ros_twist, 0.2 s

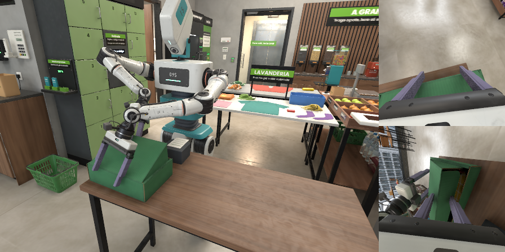R 503 16 145, 69 29 -66, -68 -5 -74, 50. L 695 52 79, 44 -19 -88, -3 -98 20, 114. Base. Camera 1123 663 558, -81 -46 -36, -50 87 2

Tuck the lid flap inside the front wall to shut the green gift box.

right_twist: {linear: {x: -0.011, y: -0.001, z: -0.025}, angular: {x: 0.00, y: -0.06, z: 0.02}}
right_gripper: {position: 0.048}
left_twist: {linear: {x: 0.000, y: 0.000, z: 0.000}, angular: {x: 0.00, y: 0.00, z: 0.00}}
left_gripper: {position: 0.115}
cmd_vel: {linear: {x: 0.000, y: 0.000}, angular: {z: 0.00}}
